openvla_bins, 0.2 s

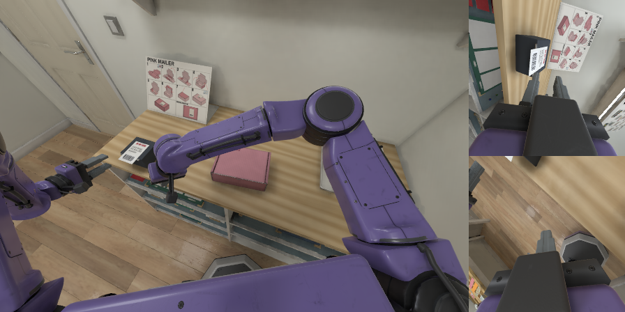R -239 87 538, -46 45 77, 80 -16 57, 0. L -488 22 595, 30 -48 83, 12 -84 -53, 31. Base. Head -8 52. Camera 1448, 0 -62 -79

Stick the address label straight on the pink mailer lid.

128 128 128 128 128 128 1 132 137 154 151 135 126 84 128 128 128 128 128
